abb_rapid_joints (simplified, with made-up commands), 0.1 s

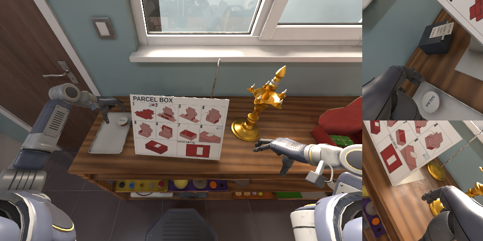R joints 104 33 -61 125 69 -105 -32, 316 -329 154, 0 0 -100, 87 50 0, 96, tips 15 -10 124, 23 103 125, 7 104 125, -10 40 66, -21 39 60. L joints 59 61 -62 73 71 -73 -30, 573 339 122, -1 -1 -100, -85 53 0, 87, tips 15 5 125, 24 -97 126, 7 -98 126, -10 -40 66, -21 -39 60. Torso joints 595. Base. Head 0 50. Camera 110 1 632, 64 0 -77, 0 -100 0
T_ROB_R: MoveAbsJ [104.4,33.1,-60.6,125.4,68.8,-105.2,-31.9], v10, fine, tool0;
T_ROB_R: g_MoveTo 96.0;
T_ROB_R: Set_thumb [14.9,-9.9,123.7];
T_ROB_R: Set_index [23.4,103.1,125.2];
T_ROB_R: Set_middle [6.6,103.9,124.9];
T_ROB_R: Set_ring [-9.7,40.0,65.8];
T_ROB_R: Set_little [-21.4,39.0,59.8];
T_ROB_L: MoveAbsJ [58.7,60.7,-61.6,73.4,71.2,-72.9,-30.0], v10, fine, tool0;
T_ROB_L: g_MoveTo 87.1;
T_ROB_L: Set_thumb [14.9,4.6,124.5];
T_ROB_L: Set_index [24.0,-97.4,125.5];
T_ROB_L: Set_middle [6.8,-97.6,125.7];
T_ROB_L: Set_ring [-9.7,-40.4,66.1];
T_ROB_L: Set_little [-21.1,-38.9,59.5];
Set_torso [595.3];
Set_base [0.0,0.0,0.0];
Set_head [0.0,50.0];

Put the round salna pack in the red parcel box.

T_ROB_R: MoveAbsJ [104.5,33.2,-60.6,125.5,69.0,-105.3,-31.9], v10, fine, tool0;
T_ROB_R: Set_thumb [15.3,-9.3,124.2];
T_ROB_R: Set_index [23.5,103.1,125.0];
T_ROB_R: Set_ring [-9.7,40.0,66.0];
T_ROB_R: Set_little [-21.2,39.2,59.1];
T_ROB_L: MoveAbsJ [52.1,64.1,-59.6,62.0,72.6,-70.1,-34.5], v500, fine, tool0;
T_ROB_L: Set_thumb [15.0,4.5,124.5];
T_ROB_L: Set_index [23.9,-97.6,125.5];
T_ROB_L: Set_middle [6.7,-97.8,125.7];
T_ROB_L: Set_ring [-9.8,-40.4,66.1];
T_ROB_L: Set_little [-20.9,-38.8,59.5];
Set_base [0.0,0.1,0.0];
